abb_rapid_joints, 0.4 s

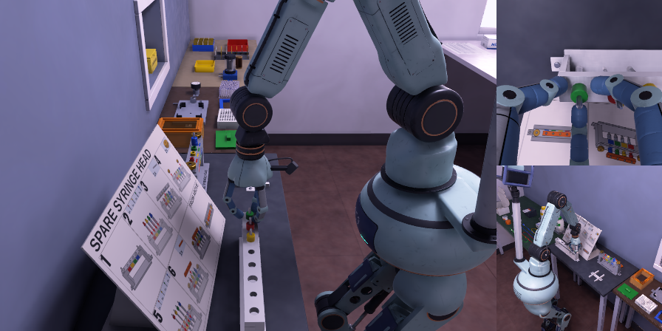R joints -9 18 128 -2 26 -48, 349 57 894, -1 0 -100, 52 85 0, 28, tips 0 -22 147, 19 11 147, -19 11 147. Torso joints 273. Base. Camera 401 823 1452, -5 -87 -49, -100 5 1
MoveAbsJ [-8.7,17.8,128.4,-2.1,26.3,-48.2], vmax, fine, tool0;
g_MoveTo 27.6;
Set_thumb [0.0,-22.0,146.8];
Set_index [18.9,10.9,146.9];
Set_middle [-18.6,10.9,146.6];
Set_torso [273.3];
Set_base [0.0,0.0,0.0];

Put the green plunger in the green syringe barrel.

MoveAbsJ [-8.7,17.8,128.4,-2.0,26.2,-48.2], vmax, fine, tool0;
g_MoveTo 17.3;
Set_thumb [0.0,-17.0,146.8];
Set_index [13.9,7.9,146.9];
Set_middle [-14.6,7.9,146.6];
Set_base [0.1,0.0,0.0];
